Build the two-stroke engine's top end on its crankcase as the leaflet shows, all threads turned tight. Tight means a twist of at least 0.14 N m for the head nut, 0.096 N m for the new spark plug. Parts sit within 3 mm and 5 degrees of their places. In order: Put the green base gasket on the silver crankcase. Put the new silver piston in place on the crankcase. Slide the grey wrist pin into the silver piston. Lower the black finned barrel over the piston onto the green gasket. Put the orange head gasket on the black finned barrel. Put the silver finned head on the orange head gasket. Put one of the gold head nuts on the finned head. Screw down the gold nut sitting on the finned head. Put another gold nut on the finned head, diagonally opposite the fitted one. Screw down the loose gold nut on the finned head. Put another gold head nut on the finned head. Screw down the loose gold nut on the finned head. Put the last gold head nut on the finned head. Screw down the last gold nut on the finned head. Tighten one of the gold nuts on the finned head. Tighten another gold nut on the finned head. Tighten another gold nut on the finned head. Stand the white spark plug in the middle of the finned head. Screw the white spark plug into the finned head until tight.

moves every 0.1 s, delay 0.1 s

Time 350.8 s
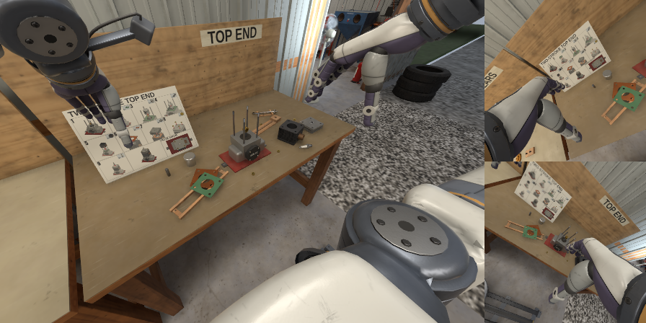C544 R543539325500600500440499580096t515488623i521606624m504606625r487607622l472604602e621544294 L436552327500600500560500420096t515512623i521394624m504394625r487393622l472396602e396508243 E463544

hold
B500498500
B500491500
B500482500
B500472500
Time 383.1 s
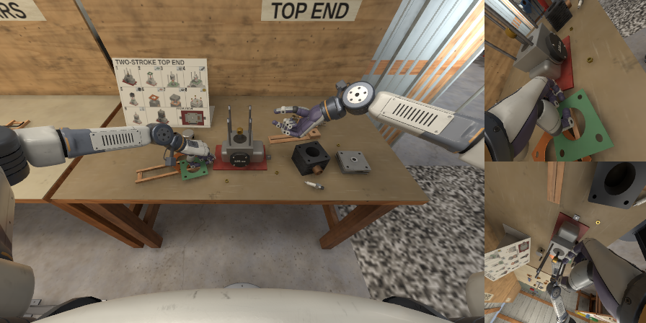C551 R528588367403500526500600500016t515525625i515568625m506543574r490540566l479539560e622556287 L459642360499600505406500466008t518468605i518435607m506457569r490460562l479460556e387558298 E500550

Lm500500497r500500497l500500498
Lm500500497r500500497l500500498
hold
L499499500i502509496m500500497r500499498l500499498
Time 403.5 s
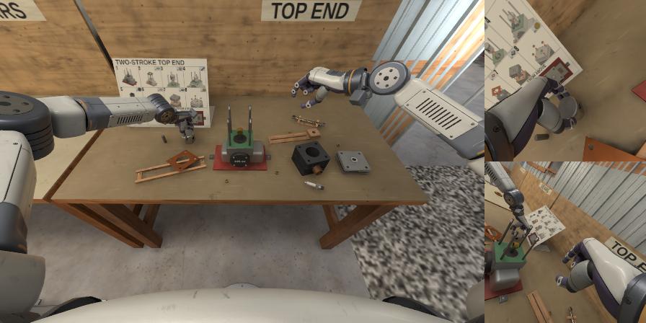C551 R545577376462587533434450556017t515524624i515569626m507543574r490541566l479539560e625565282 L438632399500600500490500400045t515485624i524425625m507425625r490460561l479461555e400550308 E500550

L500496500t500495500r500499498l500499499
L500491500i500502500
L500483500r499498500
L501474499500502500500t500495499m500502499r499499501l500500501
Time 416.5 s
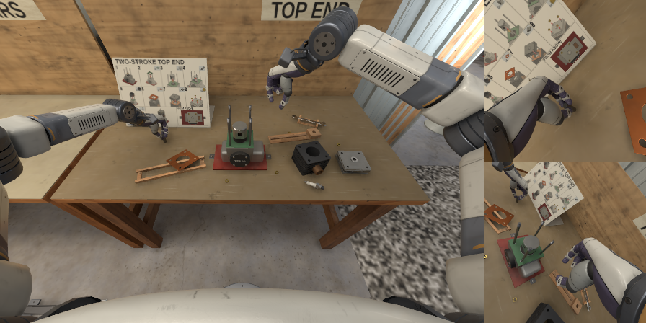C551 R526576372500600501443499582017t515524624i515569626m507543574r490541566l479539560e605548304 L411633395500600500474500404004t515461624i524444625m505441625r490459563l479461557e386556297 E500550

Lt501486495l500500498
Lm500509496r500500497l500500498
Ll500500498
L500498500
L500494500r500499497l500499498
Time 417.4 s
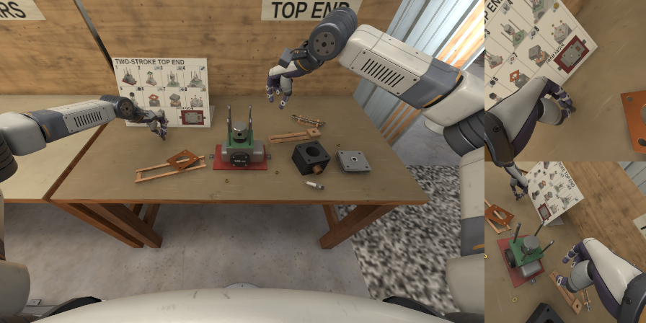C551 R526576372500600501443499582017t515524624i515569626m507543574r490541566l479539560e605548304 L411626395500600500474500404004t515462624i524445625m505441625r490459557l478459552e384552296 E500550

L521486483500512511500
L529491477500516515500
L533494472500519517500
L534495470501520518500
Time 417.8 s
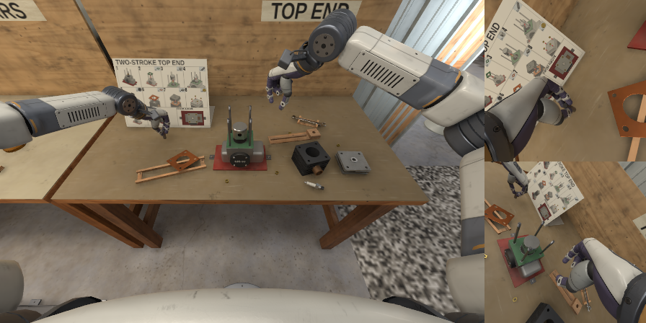C551 R526577372500600501443499582017t515524624i515569626m507543574r490541566l479539560e605548304 L419622387483599502457494410004t515462624i524445625m505441625r490458556l478459551e383544294 E500550

L534496469502520518500e504483501
L534496470504520517500
L534495470505520517500e502495501
L534495470506519517500e502500502
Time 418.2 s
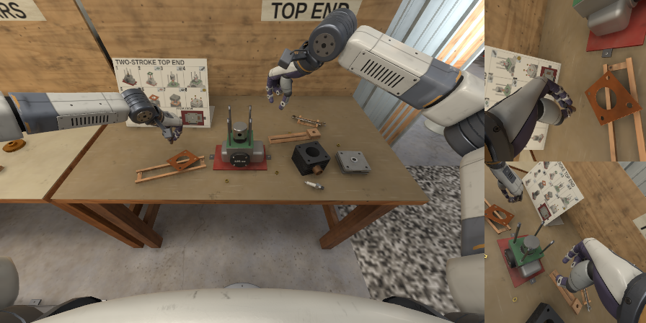C551 R526576372500600501443499582017t515524624i515569626m507543574r490541566l479539560e605548304 L431620376463592512438485423004t515462624i524445625m505441625r490458556l478459551e384539294 E500550

L535495471507520517500e506497505
L536495473508520516500e510493508
L537495474510520515500e514494511
L537495475511519514500e515496512
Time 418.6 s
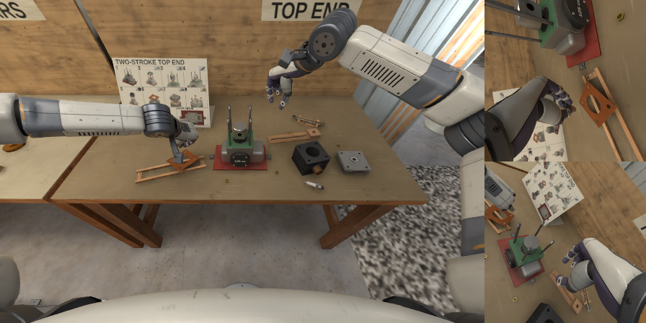C551 R526576372500600501443499582017t515524624i515569626m507543574r490541566l479539560e605547304 L447617364448577537422474443004t515462624i524445625m505441625r490458556l478459551e388537297 E500550

L537495476512520513500e517498513
L536495476512520513500e518499514
L535495476513520512500t500486495m500509495r500499500l500500499e519501514
L535495476515520511500e521503515
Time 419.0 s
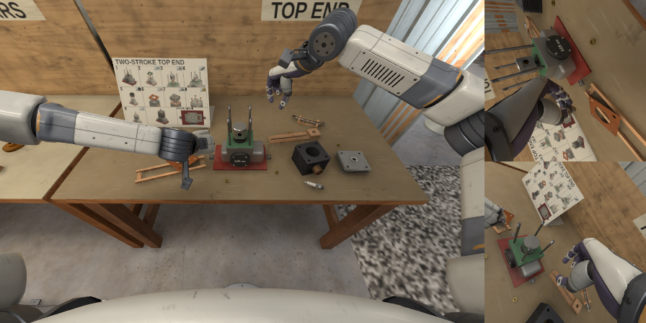C551 R526576372500600501443499582017t515524624i515569626m507543574r490541566l479539560e605547304 L460614356448561560414468459004t515462624i524445625m505441625r490458556l478459551e393537301 E500550

L536496478516520509500e521506515
L535495482516520508500e521508514
L534495486517520507500e517514512
L533495490517520505500e511523508
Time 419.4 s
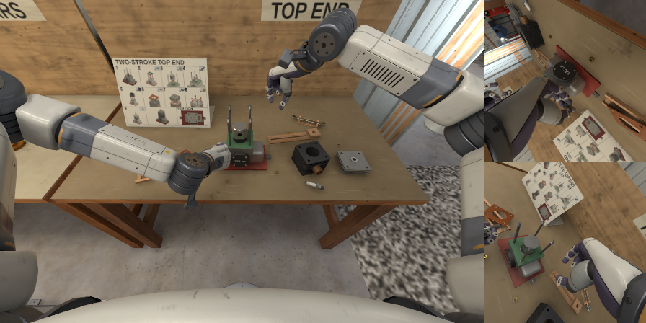C551 R526576372500600501443499582017t515524624i515569626m507543574r490541566l479539560e605548304 L477611348465535587410462479004t515462624i524445625m505441624r490457556l478459551e403540309 E500550

L532495492517520504500e509523506
L531494494517519504500e507522505
L528495497516517504500e504519504
L523497501513514503500
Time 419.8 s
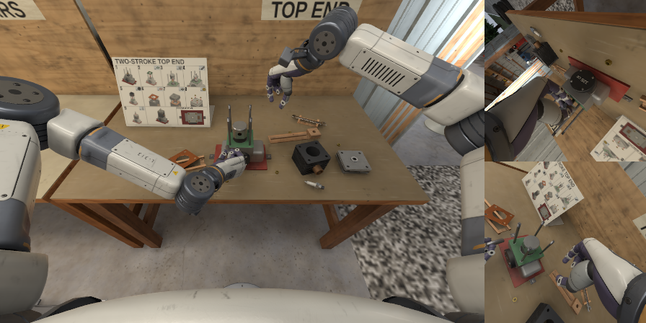C551 R526576372500600501443499582017t515524624i515569626m507543574r490541566l479539560e605547304 L491607345489511599409460494004t515462624i524445625m505441624r490457556l478459551e406549311 E500550

L515498506509510502500
L507499512
L501499513
hold
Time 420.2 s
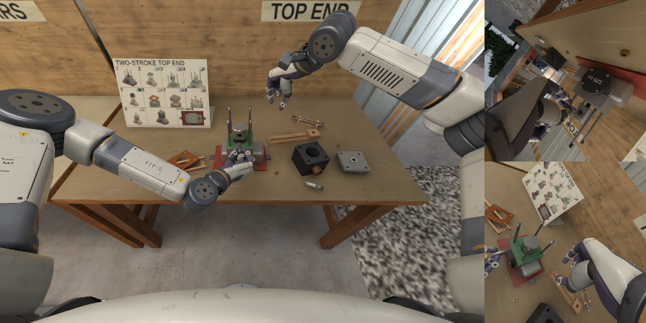C551 R526577372500600501443499582017t515524624i515569626m507543574r490541566l479539560e605548304 L497607347500500600409458500004t515462624i524445625m505441624r490457556l478459551e407551311 E500550

hold
L500500500
hold
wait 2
L499500504500501500500
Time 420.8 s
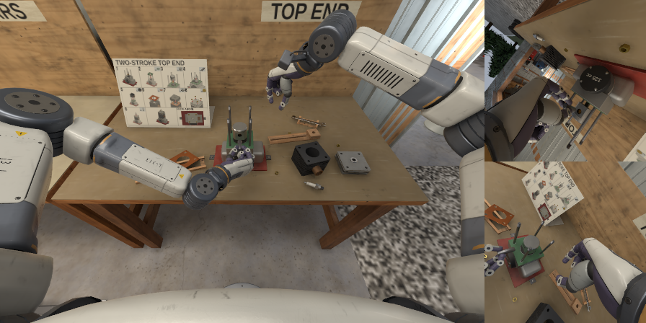C551 R526577372500600501443499582017t515524624i515569626m507543574r490541566l479539560e605548304 L497607349500501600409458500004t515462624i524445625m505441624r490457556l478459551e407551311 E500550

L499499509499502500500
L498499513498502500500
L498499514497502500500
L499500511
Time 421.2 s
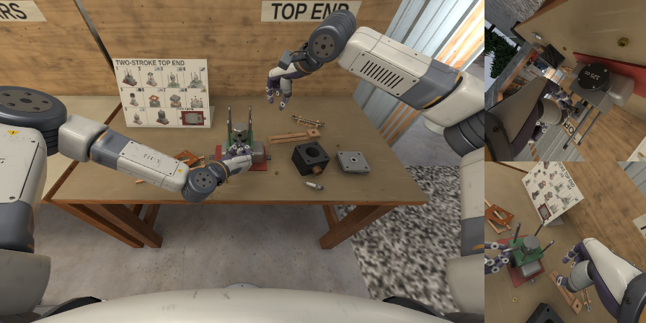C551 R526577372500600501443499582017t515524624i515569626m507543574r490541566l479539560e605548304 L496607354503503600409458504004t515462624i524445625m505441624r490457556l478459551e405549310 E500550

L500500508
hold
hold
hold
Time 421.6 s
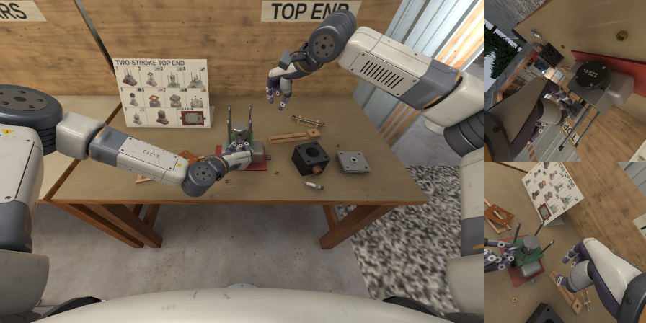C551 R526577372500600501443499582017t515524624i515569626m507543574r490541566l479539560e605548304 L496607356503504600409458504004t515462624i524445625m505441624r490457556l478459551e404549310 E500550

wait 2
L500499502t499487495
L500499503
L500499504
L500500504
L500500503
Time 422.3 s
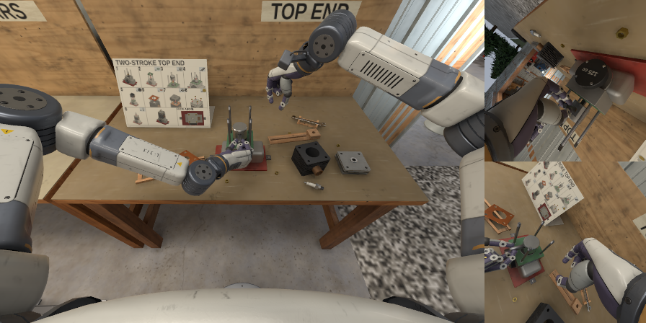C551 R526577372500600501443499582017t515524624i515569626m507543574r490541566l479539560e605548304 L496607357503504600409458504004t514462624i524445625m505441624r490457556l478459551e404548310 E500550

L500500502
hold
hold
L500500500
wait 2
L500500502
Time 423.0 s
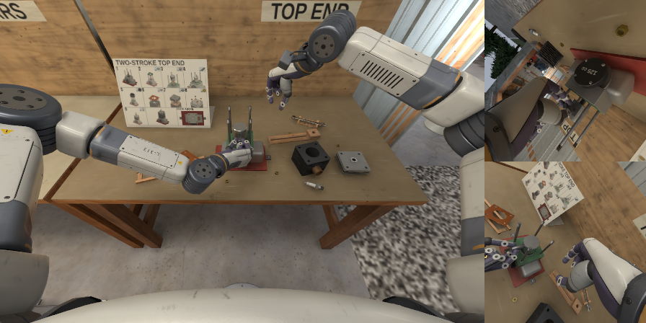C551 R526577372500600501443499582017t515524624i515569626m507543574r490541566l479539560e605548304 L496607358503504600409458504004t514462624i524446625m505441624r490457556l478459551e404548310 E500550

L500500503
L500500505
L500500505
L500500507
